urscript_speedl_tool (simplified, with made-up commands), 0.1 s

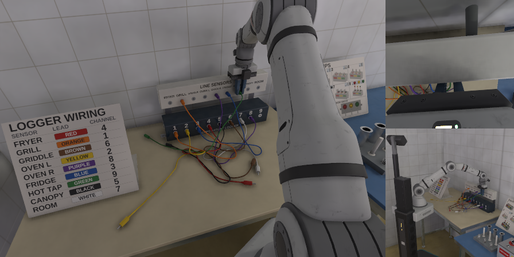R 188 396 818, -3 100 7, 96 1 27, 14. Base. Camera 568, -3 58 81, 100 5 0

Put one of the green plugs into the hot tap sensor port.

speedl(in_tool([0.000, 0.000, -0.007, 0.00, 0.00, 0.00]), a=5)
rq_move(255)
set_base([0.000, 0.000, 0.00])
